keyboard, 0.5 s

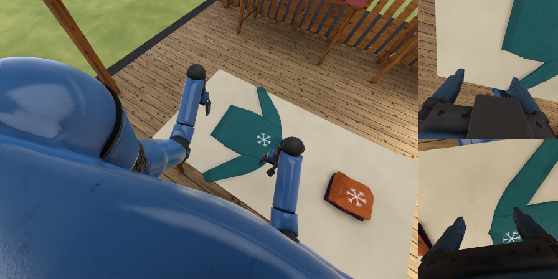R 294 758 250, 0 100 0, -86 0 51, 94. L -52 691 547, 0 100 0, 86 0 -51, 94. Base. Head 31 62. Camera 952, 0 89 47, 100 0 0

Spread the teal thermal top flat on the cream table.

B 66 66 -0.7
